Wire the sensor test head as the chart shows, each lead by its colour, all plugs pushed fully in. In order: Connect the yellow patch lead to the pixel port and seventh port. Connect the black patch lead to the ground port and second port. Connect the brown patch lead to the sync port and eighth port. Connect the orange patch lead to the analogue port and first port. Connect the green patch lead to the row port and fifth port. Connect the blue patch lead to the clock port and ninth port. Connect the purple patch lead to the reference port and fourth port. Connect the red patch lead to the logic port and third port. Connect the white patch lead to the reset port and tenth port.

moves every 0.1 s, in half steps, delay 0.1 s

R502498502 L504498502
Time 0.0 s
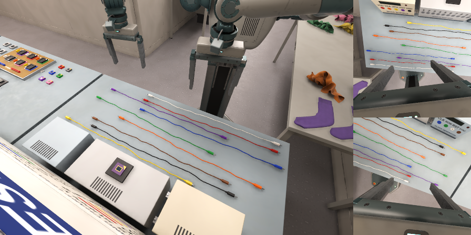C552 R451609415500600500403500523128e438494485 L537597358500600500403500523128e621518349

B500496497
B501486488
B502473477
B502461467
R488504506 B502452460
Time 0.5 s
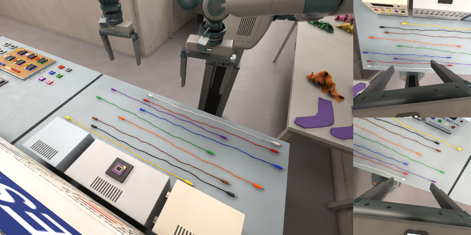C552 R443608422500600500404499527128e433494491 L526597361499600500404499527128e611518349

B502447456
B502447456
B502451458
B502459464
B501469473
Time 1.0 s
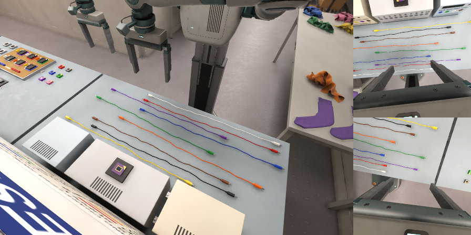C552 R407609454501600500409501542128e411494522 L479597381501600500409501542128e564518353

L510498496 B501482484
hold
hold
hold
hold
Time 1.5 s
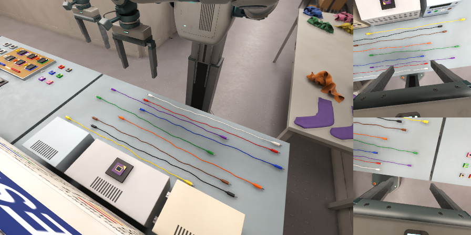C552 R401609461500600500411500546128e405493532 L470597385500600500411500546128e550518356

hold
hold
hold
hold
hold
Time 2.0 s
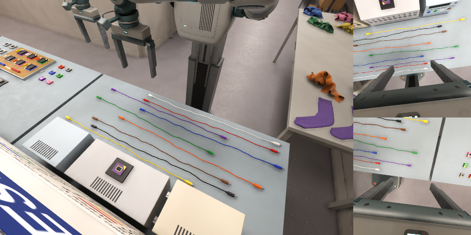C552 R400609462501600500411501546128e404494533 L469597386500600500411500546128e549518356

hold
hold
hold
hold
Re488520508
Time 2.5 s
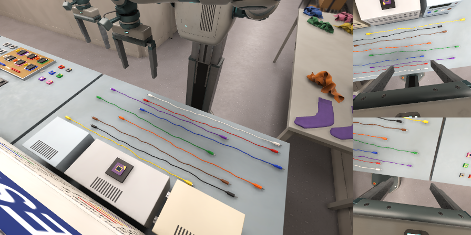C552 R400609461500600500411500546128e404494532 L469597385500600500411500546128e549518356

Re478544522
Re470566534
Re466578536
Re466584534
Re466586530
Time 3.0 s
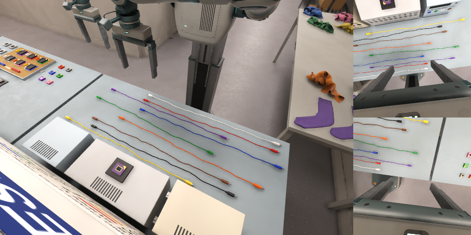C552 R401609461500600500411500546128e401502537 L470597385500600500411500546128e549518356

Re468590526 L504498500
Re470592524
Re472594520
Re474592516
Re474598512
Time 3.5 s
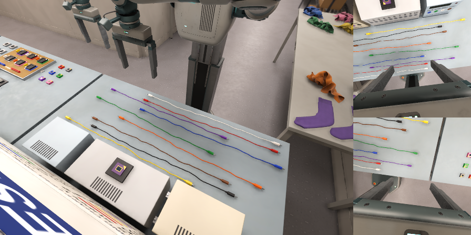C552 R401609461500600500411501546128e395520544 L470597385500600500411500546128e549518356

Re476598508
Re478600500
Re482594500
Re486584498
Re488576494
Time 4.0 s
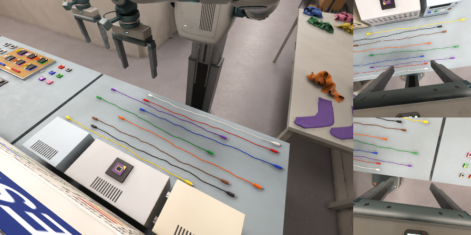C552 R400609461501600500411501546128e391539546 L470597385500600500411500546128e549518356

Re490562494
hold
Re494534494
hold
Re494524494
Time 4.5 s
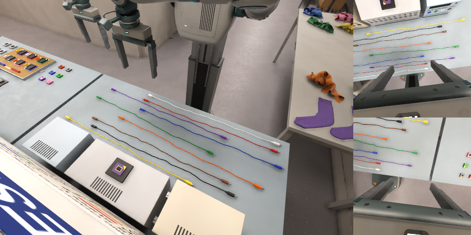C552 R401609461500600500411500546128e389548545 L470597385500600500411500546128e549518356

hold
hold
Re496514496
hold
hold
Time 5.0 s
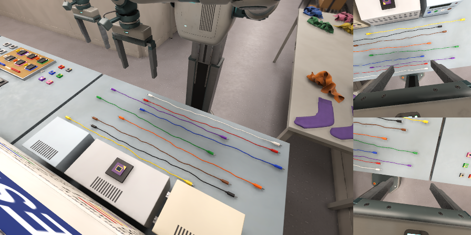C552 R401609461500600500411500546128e389551545 L470597385500600500411500546128e549518356

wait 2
Re498508496
hold
Re498508496
R504498502500500500460e498506496 L504498500500500500460
R496506492500502500460e494522488 L510508488500498500460
R484518474500506500460e488530472 L522524470500494502460e504508496
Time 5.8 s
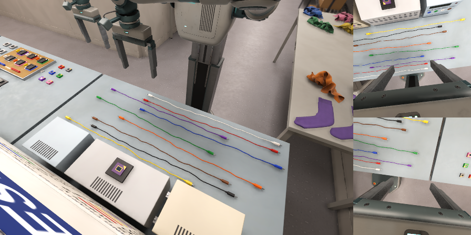C552 R401609461500600500411500546114e389551545 L470597385500600500411500546110e549518356

R468538450498516502460e480542452 L538546442498482504460e542528470
R450556422496532504460e474548432 L554566416498468506460e566540458
R434576394496550506473 L568580396498454508471e580550452
R418590372496566506500 L574588386496446508500
R414594368496574508500 L574592382494438508500
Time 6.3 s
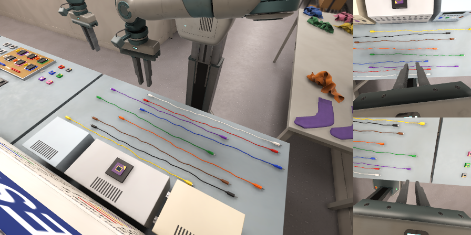C552 R396615455501600499416501555020e387558539 L477606374498600499405498532020e559523350

R420588382494574510500 L574594382492434508500
R430580398494572510500 L574592384492430508500
R436574406494572510500 L576590386490428506500
R438572406496572510500 L578590384490428506500e560548480
R438572406496572510500 L576594382488426506500
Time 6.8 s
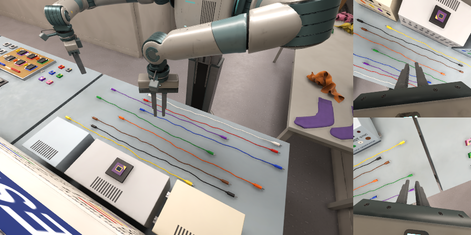C552 R379633430495600497453500588020e382571517 L491625349494600493401493487020e576533343

R436576404498570510500 L576594380488426504500
R436576404498570510500 L576594382488428504500
R434578402498570510500 L576592380488430502500
R434580402500570510500 L576594382488432502500
R436586404500568510500 L572598388488436500500e506562496
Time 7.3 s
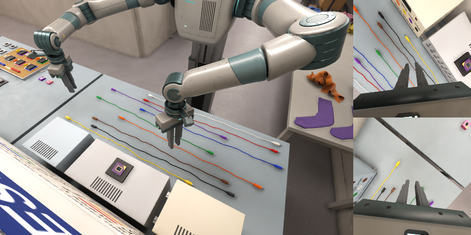C552 R366648410489599501501499600020e384582495 L506645325498599483421488440020e586544340

R442592410500564510500 L568600396490440498500
R452588426500552508500 L558594412490452498500
R462576444500538508500 L544580432492464498500
R476554466500524506500 L530556456494478500500
L518530478
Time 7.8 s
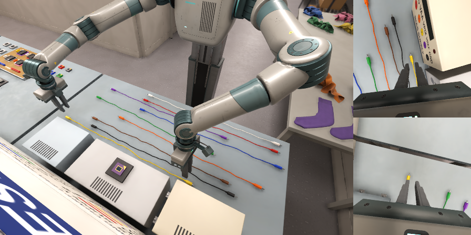C552 R354665392486599507540499591020e391591469 L518665304507597478449485415020e586556339

hold
hold
hold
R502500502
hold
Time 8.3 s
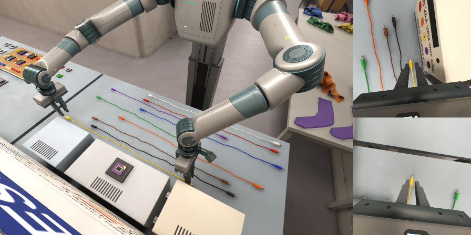C552 R353669390484598508545500589020e393593465 L520668302508597477454483413020e586559340

hold
R504496502
R506496502 L504496504
hold
hold
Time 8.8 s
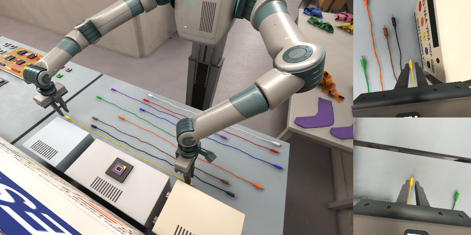C552 R353669390484598508545500589020e393593465 L520668302508597477453483413020e586559340

hold
R502500500 L502502502
R502516500 L502518500
R502534500500502500500 L500536500
R502546500 L500548500498498500500
R502550498 L500550500
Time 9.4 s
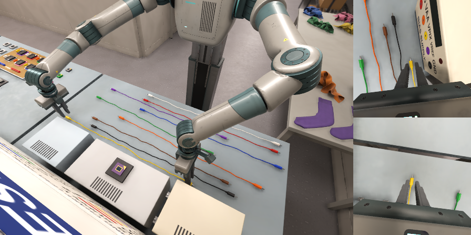C552 R353673390484598508546500589020e394594464 L520672302508597477453483413020e585561340

R502540500 L502542502
R502530500 L502532502
hold
L502508502500500502500
R502500502
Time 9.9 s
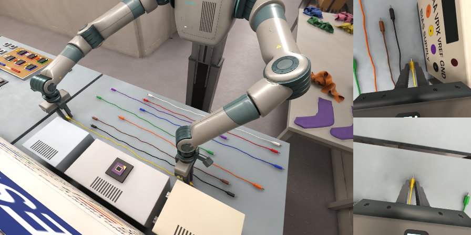C552 R353680390484598508546500589020e396597462 L520679302508597476454483413020e583567340

hold
hold
R504498500500502500480 L502500500500500500480
hold
hold
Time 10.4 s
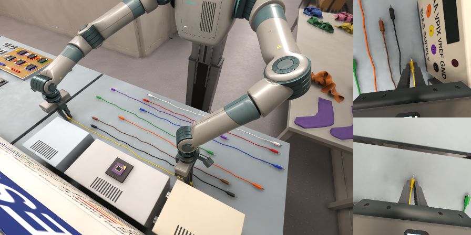C552 R353680390484598508546500589013e396597462 L520679302507597477454483413012e583567340

hold
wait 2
R512472506500494500500 L506488506500504500500
R524446508500488500500 L512474512500510500500
R548412508500478500500 L516458516502524498500
R576392502500466500500 L518450520504538498500
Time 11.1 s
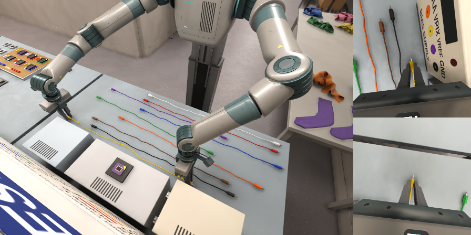C552 R354678390484598508544500590013e395596464 L520678302507597476453482414011e584566340

R608400484500454498500 L522448518506550496500e536460496
R630422464500448498500 L522448518506556496500e542456498
R644450442502442498500e514502468 L524450512506560496500
R650472428502438500500e522510448 L524454510506560494500
R654486422502436500500e530518436 L528458506504560494500
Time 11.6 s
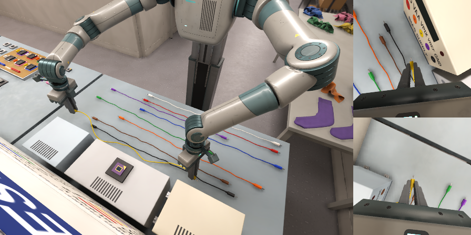C552 R374660386482598502516501599013e391591470 L524668305502597478427486433011e593557339

R652488422500434500500 L530458504504560494500
R654490422500432498500 L534460502502562494500
R654490424500432498500 L536464498502562494500
R654490422500432498500 L538470490502562492500
R652490422500434500500 L540476484502560492500
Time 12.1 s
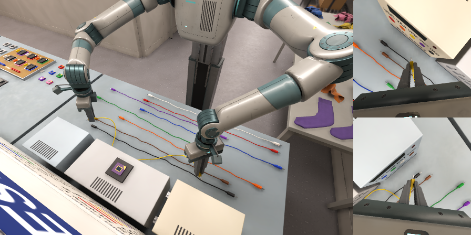C552 R405658370483598495470500595013e398593457 L530660306497598480405491470011e604551340

R652492422498434500500 L542482480502560492500e530492504
R652492422498436500500 L542486476500560492500e528494504
R652490422498438498500 L540492470500560494500e524496504
R648492422500440498500 L536500464498560494500e518510502
R634502414500446500500 L524510460498558494500e504516500
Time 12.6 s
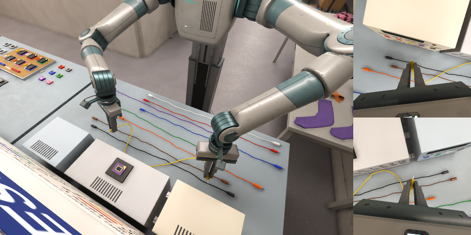C552 R436657354487598488430500572013e409593439 L538657301494598483401496512011e611548341

R612516410500452500500 L512518458498554494500e492526498
R568530416498466500500 L498524458498540496500
R526536432498478500500 L488526464498524496500
R498528458 L488518476
hold
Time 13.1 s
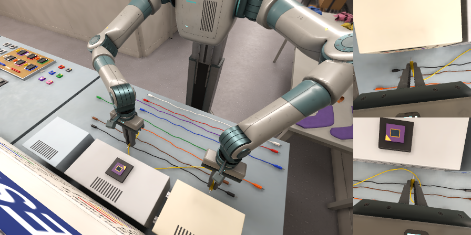C552 R456661336491599485412499547013e424593423 L541661292492599485410499544011e611552341

L496500500
hold
R500498502
hold
R498500498 L496498498498500502500
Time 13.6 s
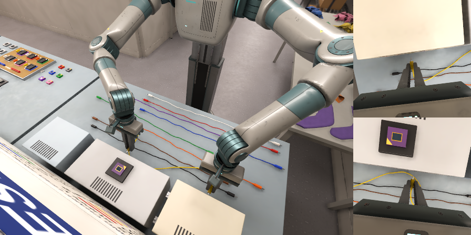C552 R455663334492598484411500546013e426593422 L540662291492598484411500545011e609554340

R494500492498500500500 L492498490
R492500490 L490498486
R492498490 L490498488498500502500
R494498492 L492498490
R494498492 L494498492
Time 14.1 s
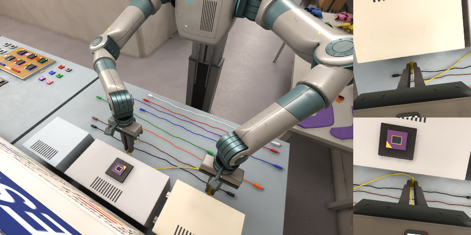C552 R454663332492598484411500546013e427593422 L539662288491598484411500545011e608555340

R494498492 L494498492
R494498492 L494498492
R494498492 L494498492
R496498494 L494498492498500500500
hold
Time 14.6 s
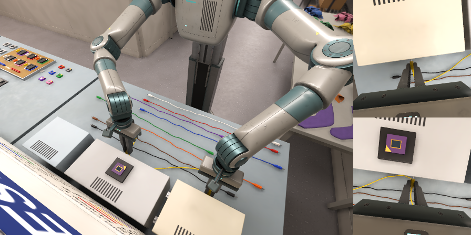C552 R453663330492598484411500546013e428592420 L538662287491598484411499545011e606556340

L494498492
hold
hold
L496498496
L496498498
L500500500
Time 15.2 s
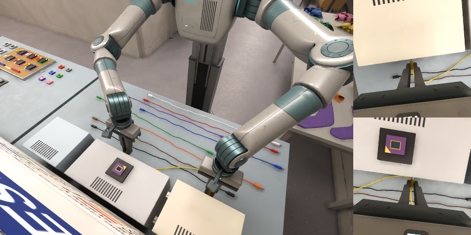C552 R453663330492598484411500546013e428592420 L538662287492598484411500545011e606556340

hold
hold
hold
L500500502
L500500500
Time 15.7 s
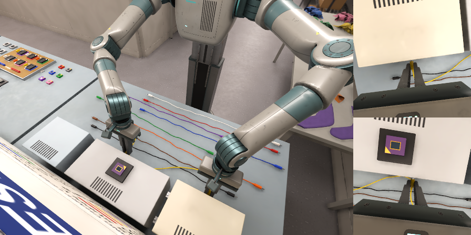C552 R453663330492598485411500546013e428592420 L537662286491598483411500545011e607555340

L498500498
L498500496
L498500496
hold
hold
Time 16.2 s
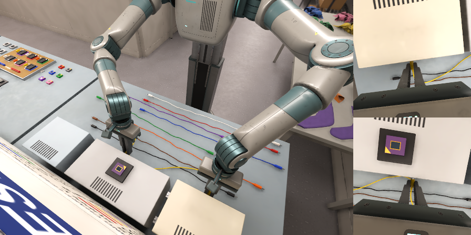C552 R453663330492598484411500546013e428592420 L537662286491598483411500545011e606556340

L500500498
hold
L500500498
L500500498
hold
L498500498
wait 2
L500500496
L498498496
L498498494
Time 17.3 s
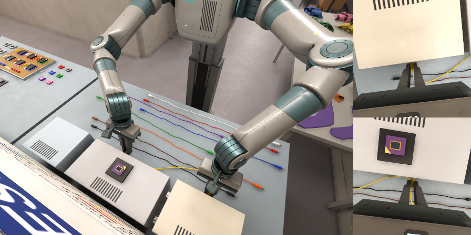C552 R453663330492598484411500546013e428592420 L537662286491598483411500545011e605556340

L498496494
L496496494
L496496494498500502500
hold
L498496496498500504500
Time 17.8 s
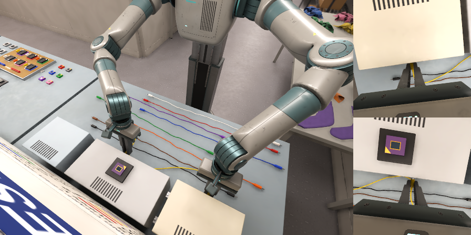C552 R453663330492598484411500546013e428592420 L537662285491598484411500545011e605556340

L496496496
hold
L496498496
L498498496
L498496496
L496494496
hold
L494496498
hold
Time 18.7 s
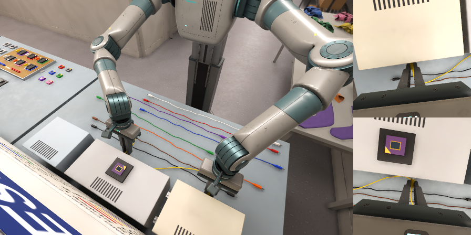C552 R453663330491598484411500546013e428592420 L537662285490598484411498546011e605556340

hold
L492498498
hold
L494500496
hold
L496500498
hold
L498500496
hold
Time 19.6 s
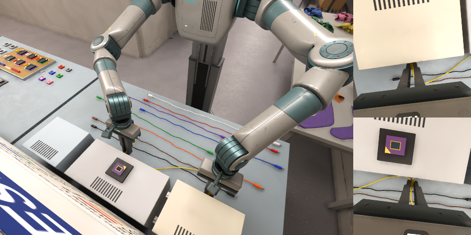C552 R453663330491598484411500546013e428592420 L537662285490598484411499545011e605556340

hold
L500498496
L498496496
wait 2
L496494498
L496492498
L494492498
hold
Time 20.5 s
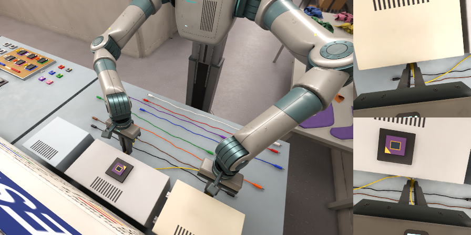C552 R453663330491598484411500546013e428592420 L537662285490598484411498545011e606556340

L492494498
L490492500
hold
L490494498
L488496500
hold
L488498500
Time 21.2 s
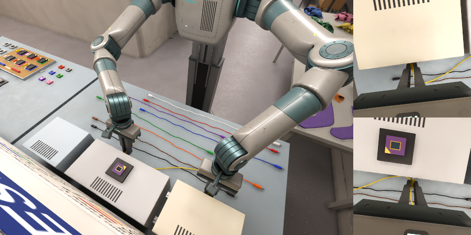C552 R453663330491598485411499546013e428592420 L537662285491598484411499545011e605556340

L488500500
hold
L490502498
L490504500
hold
L492506498
L494506498
L498502498500502498500
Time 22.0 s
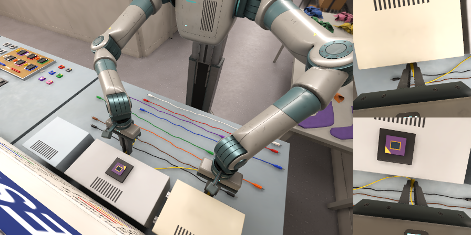C552 R453663330491598484411499546013e428592420 L537662285491598483411499545011e605556340

L500500496498502496500
L500496496496502494500
L502494496
L502492496496500496500
L502490496
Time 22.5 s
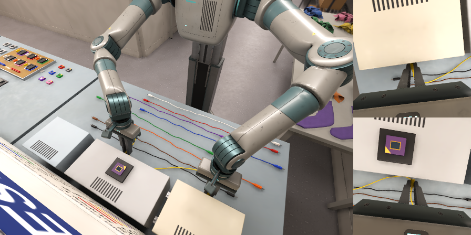C552 R453663330492598484411500546013e428592420 L537662285493598483411502546011e604556340

L500490496
hold
L498490494498498502500
L500490494
hold
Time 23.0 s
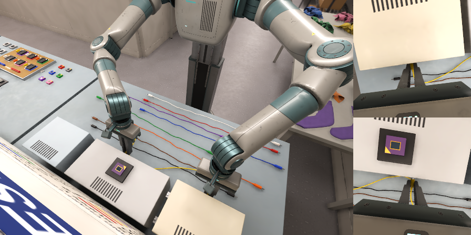C552 R453663330492598484411500546013e428592420 L537662285494598483411502546011e603556340

L500492494
L496494494498498504500
hold
L494496492498498506500
L496496492498500506500
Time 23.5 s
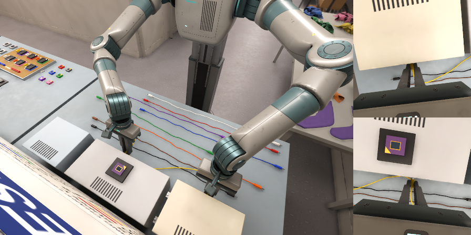C552 R453663330492598484411500546013e428592420 L537662285493598484411501545011e604556340

L498492494
L498490494
hold
L498488494
L498484494
L496482494
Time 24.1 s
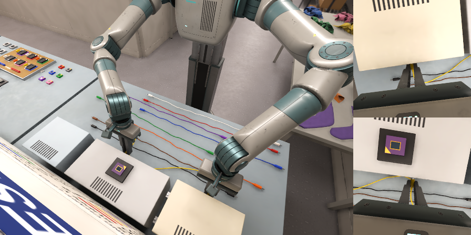C552 R453663330491598484411500546013e428592420 L537662285491598485411499546011e605557340

hold
L496478494
L494476494
L492478494498498502500
L492484494500500500500
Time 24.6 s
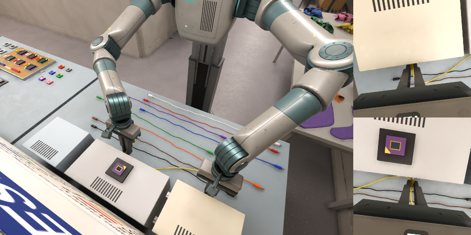C552 R453663330491598485411499546013e428592420 L537662285491599486411499546011e605557340

L490488494502500500500
L490492496504500498500
L492492496504500498500
L494494498506500498500
L494494500506500498500
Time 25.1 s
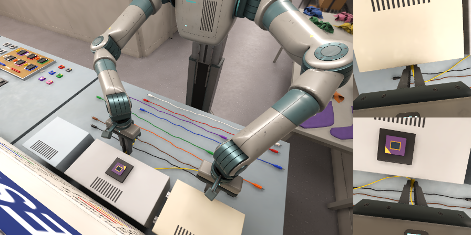C552 R453663330491598484411499546013e428592420 L537661285493599489411499546011e603558340

hold
hold
L494496500502500500500
hold
R498498502500500500500 L498498502500500500500
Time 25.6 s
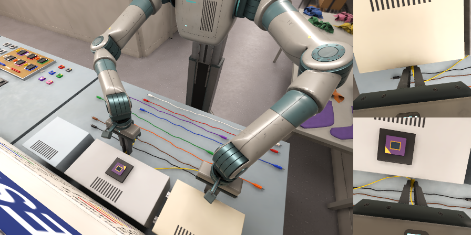C552 R453663330491598484411499546013e428592420 L537661285494599492411498546011e601558340

hold
hold
hold
hold
R494498494 L496500496490500504500
R490498486 L492502492482500506500
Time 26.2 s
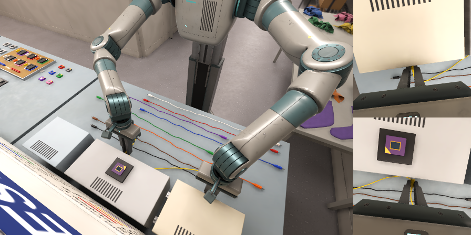C552 R453663330491598485411499546013e428592420 L537661285494599492411499546011e601558339

R484498476 L488502482482500506500
R482498472 L484500476
R484500474 L484500476
hold
R488500482
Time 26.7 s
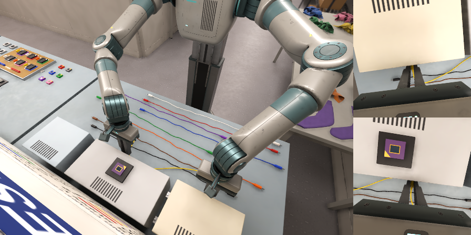C552 R452663328492599487411499546013e431591417 L536662284493599485411500546011e602558340

hold
hold
R496500494 L494500492
R500500504494500502510 L498500500494500504510
R500500506494500502507 L500500504494500504509
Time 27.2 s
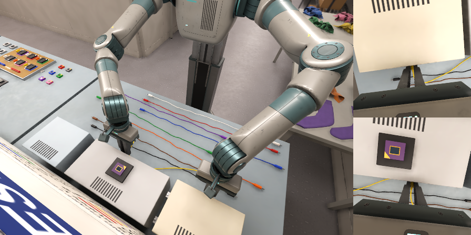C552 R452663327492599486411499546013e432591417 L536662284493599485411500545011e601559340

hold
R504496510498500500500
R504488512 L502490510
R506470518500504500500 L506474512498496500500
R502452526500512500500 L508460516498488500500
